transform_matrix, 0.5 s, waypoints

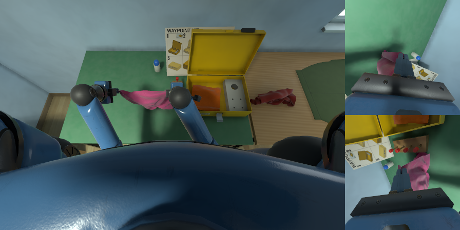R 444 -9 240, 60 7 -80, -80 0 -60, 3. L 444 290 243, 57 -6 -82, 82 0 57, 2. Base. Head 0 69. Camera 87 1 834, 36 0 -93, 0 -100 0
right matrix: 0.039 -0.801 0.598 0.444 -0.997 0.005 0.071 -0.009 -0.060 -0.599 -0.799 0.240; gripper: 0.003
left matrix: 0.034 0.822 0.569 0.444 0.998 0.003 -0.063 0.290 -0.054 0.570 -0.820 0.243; gripper: 0.002
base: 0.000 0.000 0.000
head: 0.002 1.202

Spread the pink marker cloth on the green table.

right matrix: 0.215 -0.437 0.874 0.453 -0.917 0.217 0.334 -0.019 -0.336 -0.873 -0.354 0.323; gripper: 0.001
left matrix: 0.152 0.611 0.777 0.452 0.940 0.155 -0.305 0.299 -0.307 0.776 -0.551 0.327; gripper: 0.000
